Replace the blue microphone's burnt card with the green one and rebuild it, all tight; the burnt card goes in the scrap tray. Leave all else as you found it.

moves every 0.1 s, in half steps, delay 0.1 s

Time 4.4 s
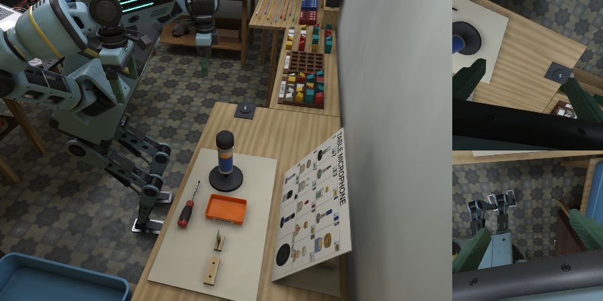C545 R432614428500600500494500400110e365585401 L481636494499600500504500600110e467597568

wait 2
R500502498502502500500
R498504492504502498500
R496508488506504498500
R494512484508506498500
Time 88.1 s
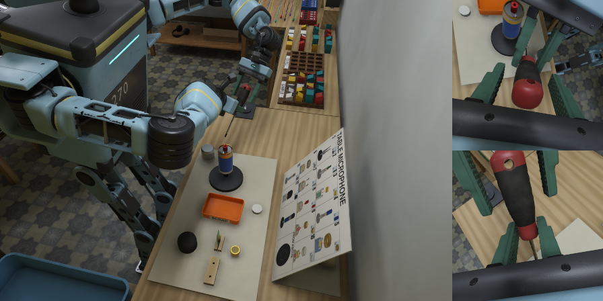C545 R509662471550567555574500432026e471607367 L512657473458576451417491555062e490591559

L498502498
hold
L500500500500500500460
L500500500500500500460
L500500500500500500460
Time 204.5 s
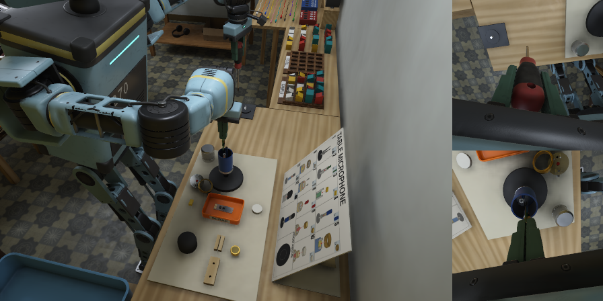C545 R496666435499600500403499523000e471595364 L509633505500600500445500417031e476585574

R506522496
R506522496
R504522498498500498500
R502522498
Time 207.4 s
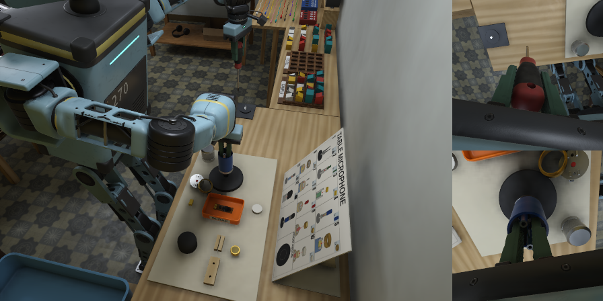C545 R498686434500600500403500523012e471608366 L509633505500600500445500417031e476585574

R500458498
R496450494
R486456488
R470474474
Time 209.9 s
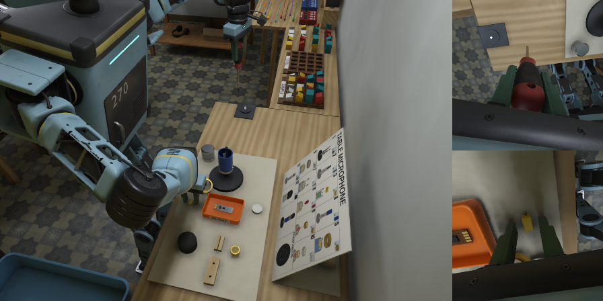C545 R468716406500600500403500524030e455622342 L509633505500600500445500417031e476585574

R502500500502500500496
R500500500
hold
R500500500500500500496
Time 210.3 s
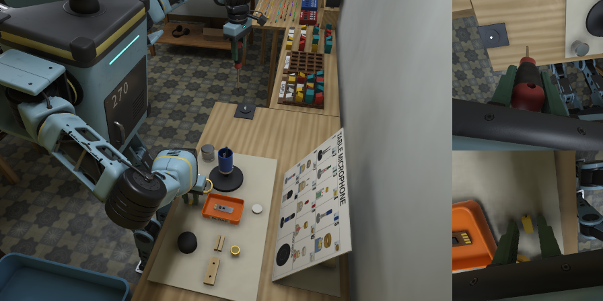C545 R468716406500600501403500524026e455622341 L509633505500600500445500417031e476585574

hold
R500500500500500500496
hold
R500500500500500500496
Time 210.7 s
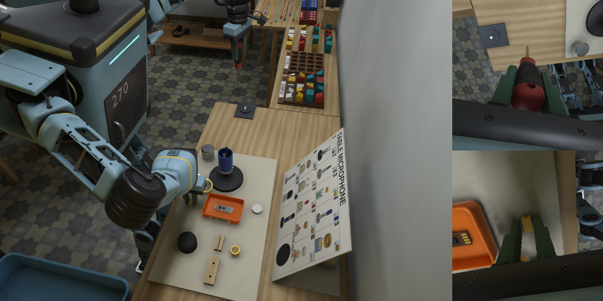C545 R468716406500600501403500524018e455622341 L509633505500600500445500417031e476585574

hold
R500500500500500500496
hold
R500500500500500500497
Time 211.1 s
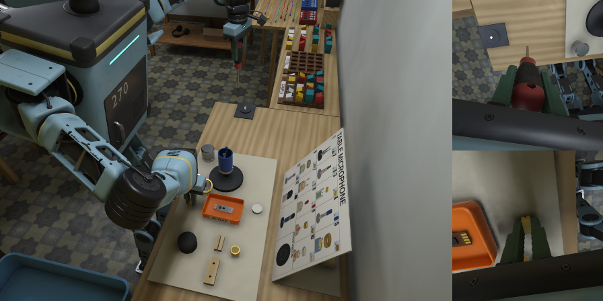C545 R468716406500600501403500524012e455622341 L509633505500600500445500417031e476585574

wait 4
R506476506
R514450514
R522428524
R530416534e526448520
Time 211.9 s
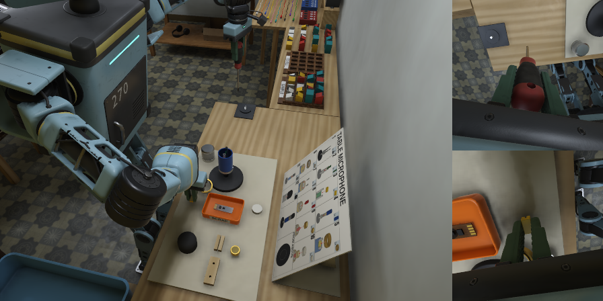C545 R469711408500600501403500524012e456619341 L509633505500600500445500417031e476585574

R540414542
R546418548
R548422552
R548424550498500500500
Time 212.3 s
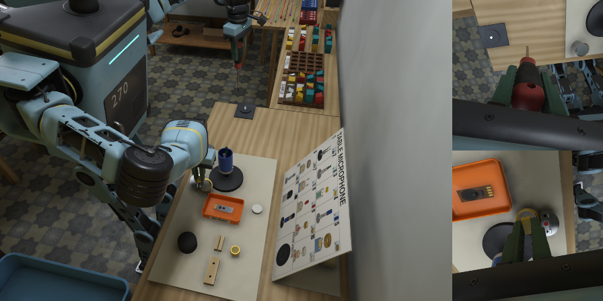C545 R477692416500600501403500523012e462608347 L509633505500600500445500417031e476585574

R542434544
R538448540
R538470542
R540488544
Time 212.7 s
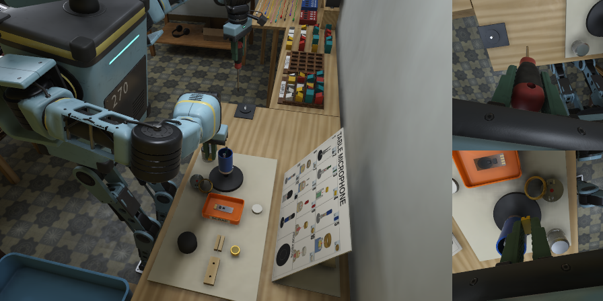C545 R488677428500600500403500523012e468601358 L509633505500600500445500417031e476585574

R538498540
R534500534
R520500520
hold
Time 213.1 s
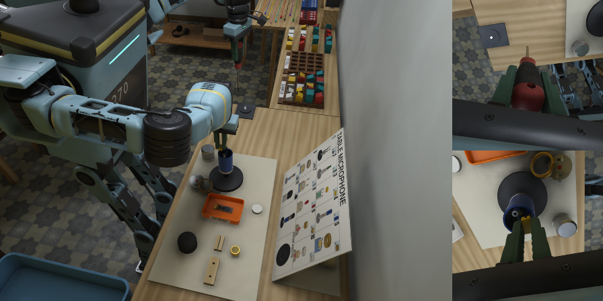C545 R495676435499600500403500523012e471602365 L509633505500600500445500417031e476585574

hold
hold
hold
R500504498
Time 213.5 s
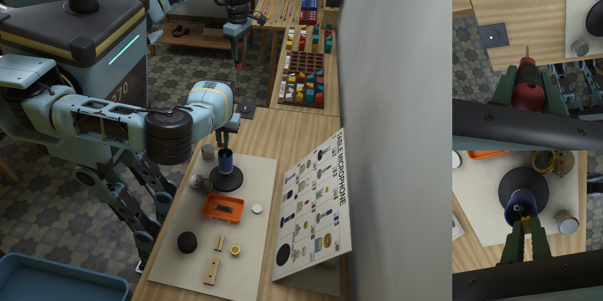C545 R495676436500600500403500523012e471602366 L509633505500600500445500417031e476585574

R498508496
R498512496
R498510496
R500508496e500498500
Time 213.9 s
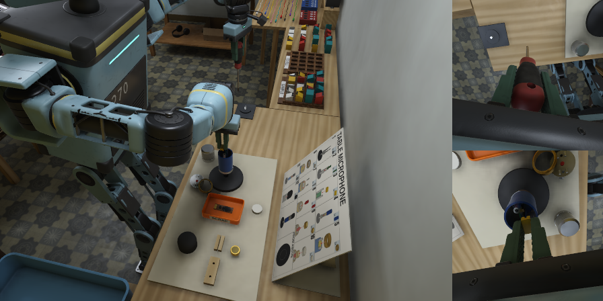C545 R495678435500600500403500523012e471603365 L509633505500600500445500417031e476585574

R504508496e502496502
R508506498
R508504498
R508500498
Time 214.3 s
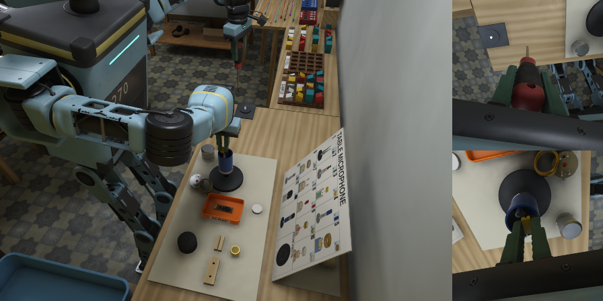C545 R496680435500600500403500523012e471603365 L509634505500600500445500417031e476585574

R506504498
R504508498
R502510500
R500510500
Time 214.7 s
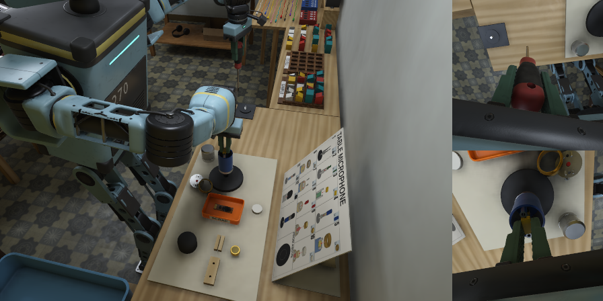C545 R497681434500600500403500523012e471604366 L509633505500600500445500417031e476585574

R500510500
R500510500
R500510500
R500508500
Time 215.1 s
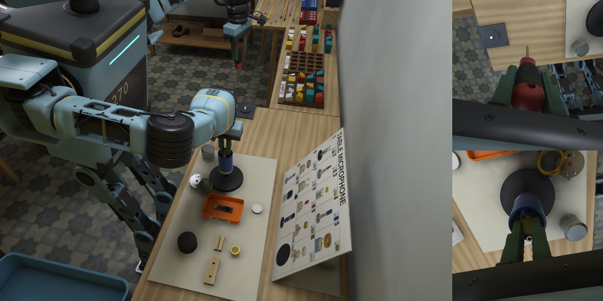C545 R497683434500600500403500523012e471605366 L509633505500600500445500417031e476585574

hold
R500500500
hold
hold
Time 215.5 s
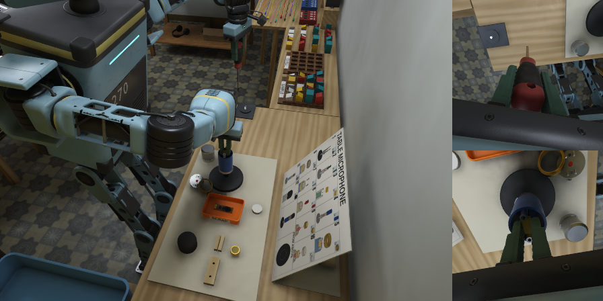C545 R498683434500600500403500523012e471605366 L509634505500600500445500417031e476585574

hold
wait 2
R500500500500500500510 L502510484490518500500
R500496500500500500505 L506522470480538498500
R500474500 L506528464476548498500
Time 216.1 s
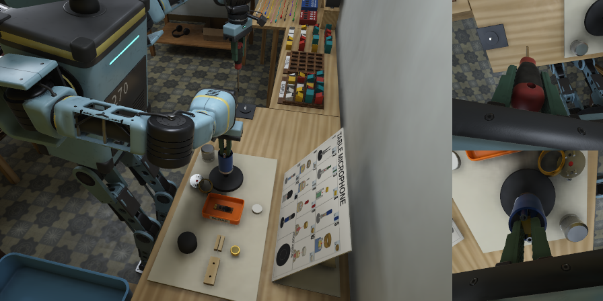C545 R497683434500600500403500523019e471605366 L509635502500600495437496422031e476587575

R500450500500498500500 L506528460474550498500
R498442500500494500500 L506528460474550498500
R494448498498482498500 L504530462474550498500
R492456496494448492500 L504528460474550498500
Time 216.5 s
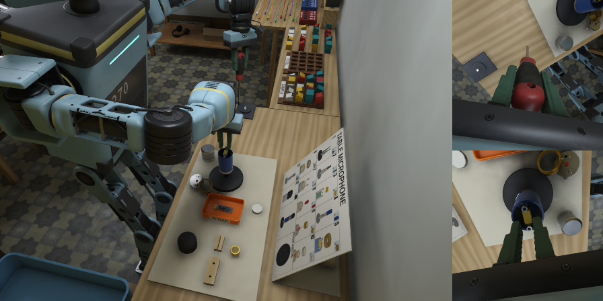C545 R497673434500600500402500519017e471598364 L510641494496597476413485453031e476592575

R490464496490414488536 L504528460474550498500
R488470498488398486500 L502528462474550498500e514516488
R486470498488394486500 L502528462474550498500
R484470498488392486500 L502528464474550498500
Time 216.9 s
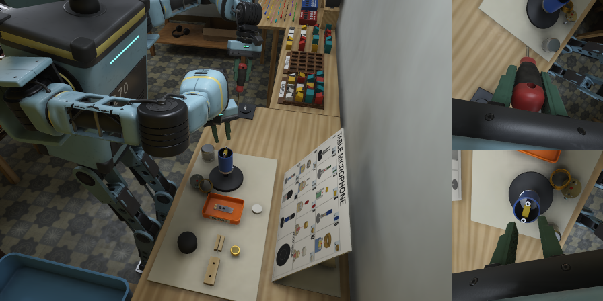C545 R494665434513599497411510455044e470591362 L511648485485591460402480493031e480596572

R484472498488392486500e486464480 L502528464474550498500
R486472500488394484500 L500526464474550498500
R486472504488394484500 L500526466474548496500
R488478508488392486500 L500526470476546498500
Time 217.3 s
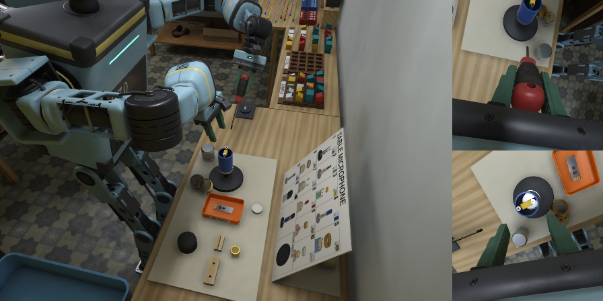C545 R491659433525597502464511407053e467585359 L512653478471583452406483528031e484601568

R492478512488394486500 L502520474480540498500
R494480516492408484500 L502512484488522498500
R500482526498426480500
R516488554512448472500e502508498
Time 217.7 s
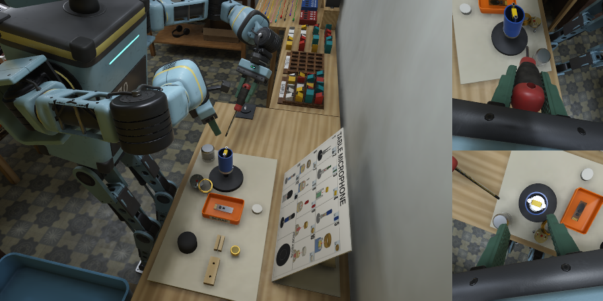C545 R489654436530594516540503408053e464582353 L512658472459576450417491555031e488606562

R536492580526466466500
R548498596532472462500
R552502598532476462500
R544512580524482472500
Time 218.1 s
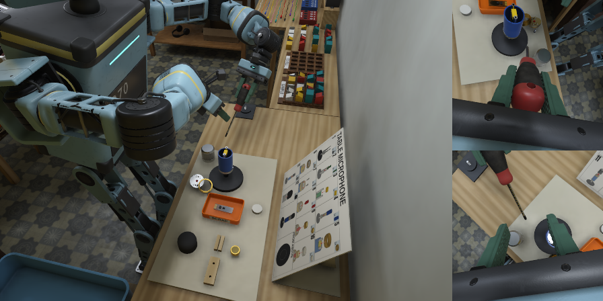C545 R497652454545577544569501428053e468592356 L512657473459576450417491555031e488607562

R536518558514488482500 L498500500
R530526542508496492500
R526532534504500498500
R524530526
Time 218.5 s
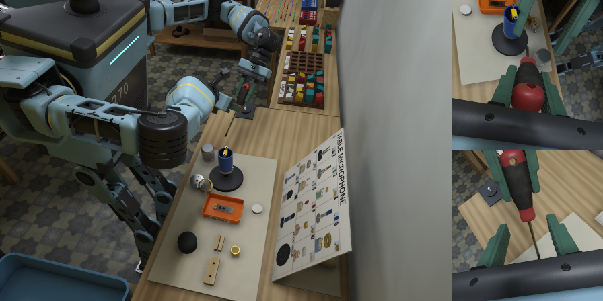C545 R504656465550567555574500433053e470600361 L512657473459576450417491555031e488607562

R520526520
R512520514
R508514510500500500460
R506506504500500500460
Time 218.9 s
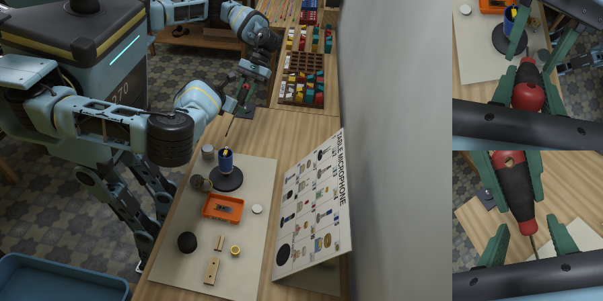C545 R509662470550567555574500433053e472604366 L512658473459576450417491555031e488607562

R502502502500500500460
R500500500500500500463
hold
hold
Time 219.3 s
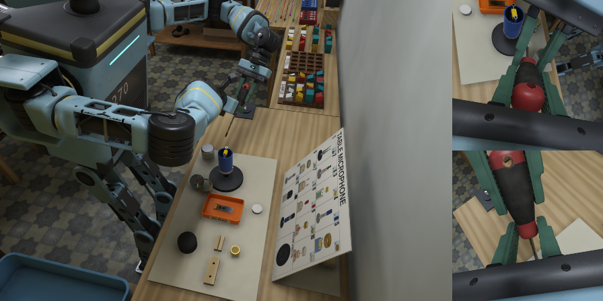C545 R509663471550567555574500433026e472605367 L512658473459576450417491555031e488607562

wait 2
L500500498500500500529
hold
L500500500
hold
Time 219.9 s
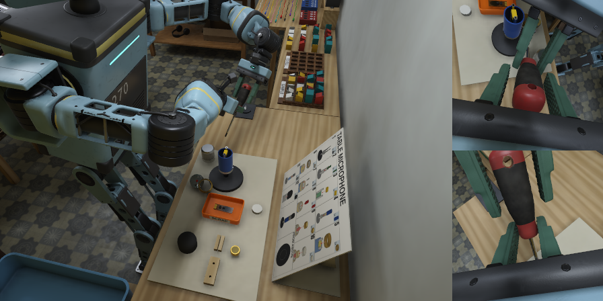C545 R509663471550567555574500433026e472605367 L512658472459576450417491555056e488607562

hold
hold
L506492506
L514476516
L522454530
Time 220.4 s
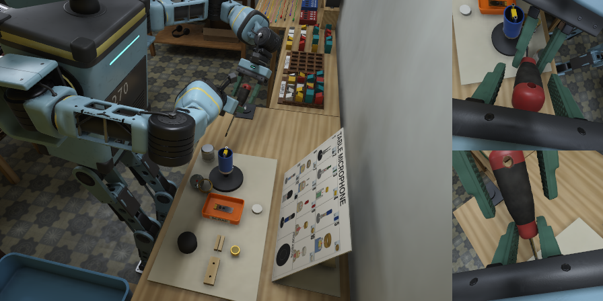C545 R509663471550567555574500433026e472605367 L512657473459576450417491555060e488606562

L532438540
L530438548506504494500e494464510
L516448552514512484500
R494498484492500506500 L502460554524518474500
